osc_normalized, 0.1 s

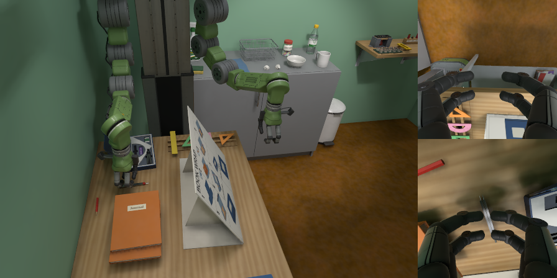R 570 -190 887, 0 0 -100, -97 23 0, 9, tips 18 -13 129, 18 12 129, -18 13 129, -18 -13 129. L 451 388 942, 0 -1 -100, 100 0 0, 42, tips 18 29 131, 18 -29 131, -18 -29 131, -18 29 130. Base. Camera 1358 -29 1703, -77 14 -63, 16 99 2

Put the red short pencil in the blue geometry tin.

[0.007, -0.004, 0.047, -0.008, 0.006, -0.200, 0.84, 0.000, -0.013, 0.017, 0.000, 0.028, 0.021, 0.000, 0.022, 0.021, 0.000, -0.028, 0.021, 0.000, 0.000, 0.000, 0.000, 0.000, 0.000, 0.32, 0.000, 0.000, 0.000, 0.000, 0.000, 0.000, 0.000, 0.000, 0.000, 0.000, 0.000, 0.000, 0.000, 0.000, 0.000]
